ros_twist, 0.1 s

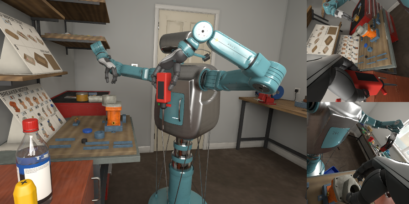R 405 -253 302, 0 0 -100, -15 99 0, 40, tips 15 18 124, 24 71 126, 6 76 126. L 459 270 324, 35 8 -93, -23 97 0, 36, tips 16 -21 124, 22 -72 126, 5 -72 126. Base. Camera 916 751 392, -64 -75 -19, -76 64 3

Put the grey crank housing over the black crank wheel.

right_twist: {linear: {x: -0.063, y: -0.059, z: -0.007}, angular: {x: 0.02, y: -0.02, z: 0.96}}
right_gripper: {position: 0.028}
right_thumb: {thumb_x: 0.000, thumb_y: 0.029, thumb_z: 0.000}
right_index: {index_x: 0.000, index_y: -0.032, index_z: 0.000}
right_middle: {middle_x: 0.000, middle_y: 0.020, middle_z: 0.000}
left_twist: {linear: {x: 0.000, y: 0.000, z: 0.000}, angular: {x: 0.00, y: 0.00, z: 0.00}}
left_gripper: {position: 0.021}
left_thumb: {thumb_x: 0.000, thumb_y: 0.000, thumb_z: 0.000}
left_index: {index_x: 0.000, index_y: 0.000, index_z: 0.000}
left_middle: {middle_x: 0.000, middle_y: 0.000, middle_z: 0.000}
cmd_vel: {linear: {x: 0.000, y: 0.000}, angular: {z: 0.00}}
